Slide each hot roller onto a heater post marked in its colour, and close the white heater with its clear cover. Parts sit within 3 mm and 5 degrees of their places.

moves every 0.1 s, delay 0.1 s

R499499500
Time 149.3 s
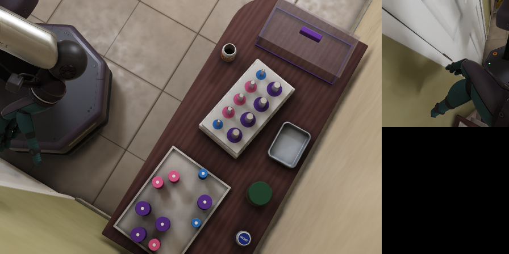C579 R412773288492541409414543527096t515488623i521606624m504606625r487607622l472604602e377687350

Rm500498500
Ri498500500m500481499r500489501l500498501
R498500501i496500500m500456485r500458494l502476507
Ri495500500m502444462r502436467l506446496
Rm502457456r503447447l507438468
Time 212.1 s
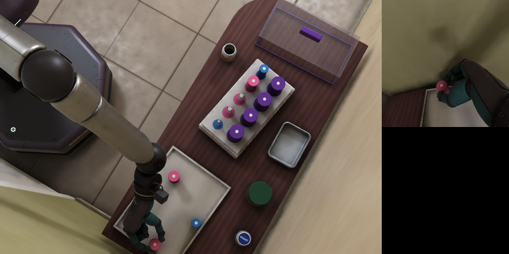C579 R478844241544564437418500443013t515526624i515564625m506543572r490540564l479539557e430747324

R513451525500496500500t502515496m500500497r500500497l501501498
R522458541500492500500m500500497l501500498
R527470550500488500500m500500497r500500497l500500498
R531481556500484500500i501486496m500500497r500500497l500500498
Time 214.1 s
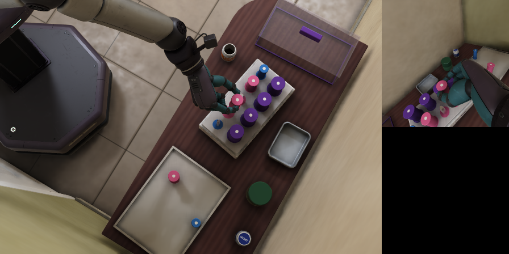C579 R531823334576564496494500400013t516526624i515565625m506545563r490542556l478542551e436724361

hold
R500500502
hold
hold
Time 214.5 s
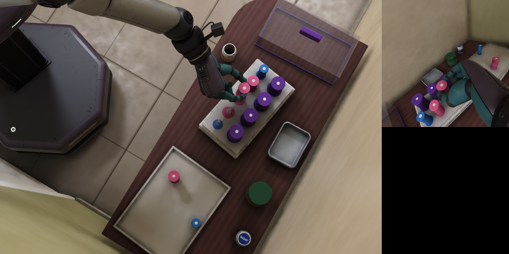C579 R533824336576564496495500400013t516526624i515565625m506545563r490542556l478542551e437726362

R498502500
R498506499
R498509499
R499511499
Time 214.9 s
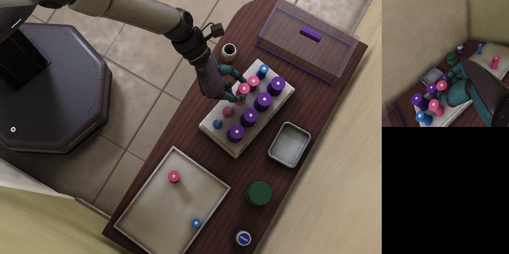C579 R533827336576564496495500400013t516526624i515565625m506545563r490542556l478542551e437727362

R499516500
R499522500
R498525500
R498525500t500510497i502489497r500501500
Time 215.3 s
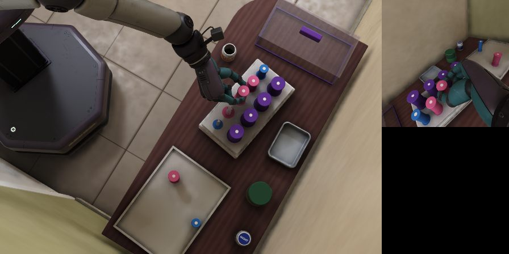C579 R533834336576564496495500400013t515526624i515565625m506545563r490542556l478542551e440732362

R498518500t500504499i501496499
R499511500t500499500i500501500r500499500
R498505500t501497500i500503500r500499500
Rt501496500i500504500
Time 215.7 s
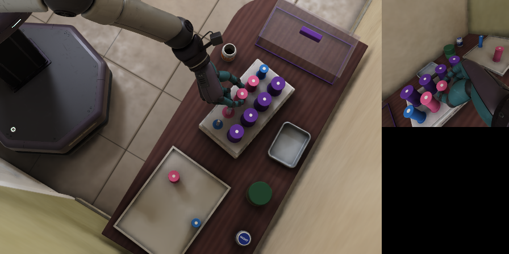C579 R533839336577564496495500400017t515524624i515567625m506545563r490542556l478542551e442736362

hold
Rt500499500i500503500m500499502r500500501l500499501
Rt500499500i500502500m500499505r500498503l500500503
Ri500502500m500498507r500499506l500499504
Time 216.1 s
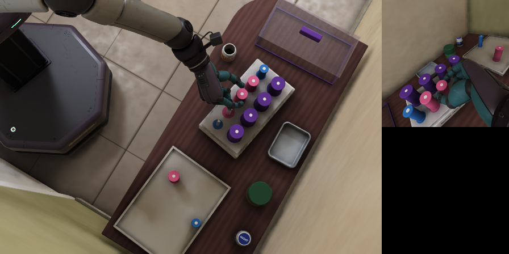C579 R533839336576564496495500400020t516522624i515571625m506544566r490541558l478541553e442736362

R499496500m500499507l501497504
R499491500m500500506r500500503l501498505
R499483500r500500502
R497478498t500498500i500502500r500500502
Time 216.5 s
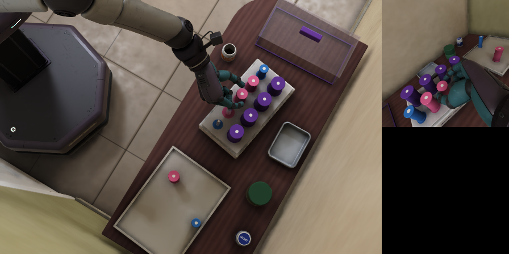C579 R533835336576564496495500400021t516521624i515572625m506544573r490540563l479539558e441734361

R489480490m500500501l500500502
R479487478m500500501r500500502
R467498466500501500500r500500502
R460505458500502500500e490489483
